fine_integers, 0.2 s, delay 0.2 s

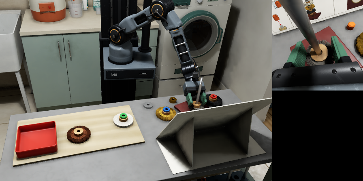R 520 336 62, 90 2 -43, 2 -100 0, 60. Camera 1489 -114 814, -82 12 -57, 12 99 4
52037,33570,6197,-26464,-328,-16785,5956

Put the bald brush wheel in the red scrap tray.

52051,33563,6195,-26465,-330,-16786,2081
